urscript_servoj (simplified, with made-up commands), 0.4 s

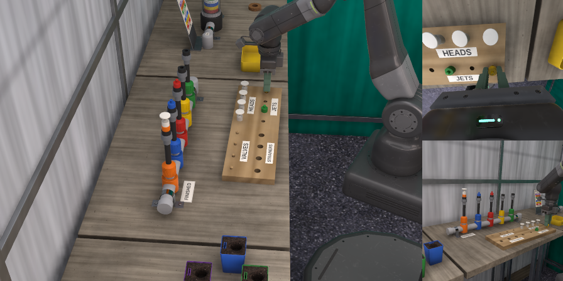R joints -4 32 95 0 53 -22, 505 -31 46, 0 0 -100, 45 -89 0, 18. Torso joints 404. Base. Camera -189 1369 1063, 43 -66 -62, -84 -53 -1
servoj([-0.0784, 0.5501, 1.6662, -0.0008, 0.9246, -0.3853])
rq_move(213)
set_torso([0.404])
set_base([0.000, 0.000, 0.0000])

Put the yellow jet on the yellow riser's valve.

servoj([-0.1784, 0.5075, 1.5241, -0.0007, 1.1103, -0.2855])
rq_move(226)
set_base([0.000, 0.000, -0.0001])
